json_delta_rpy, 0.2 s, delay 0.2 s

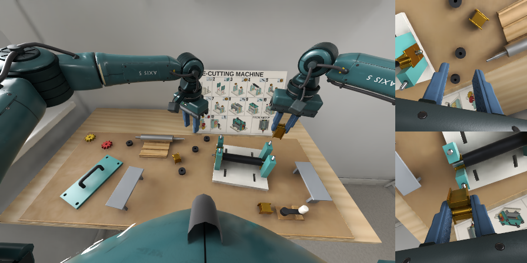R 464 -251 212, 0 0 -100, 27 96 0, 27. L 501 39 176, 0 0 -100, 66 75 0, 35. Base. Camera 111 3 539, 71 2 -71, 3 -100 0

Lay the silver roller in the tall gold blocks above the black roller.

{"right": {"position": {"x": -2.0, "y": 0.9, "z": -18.9}, "rotation": {"roll": 0.5, "pitch": -0.4, "yaw": 1.7}, "grip": 0.00}, "left": {"position": {"x": 15.6, "y": 41.2, "z": -14.3}, "rotation": {"roll": 0.5, "pitch": 0.1, "yaw": -11.2}}}
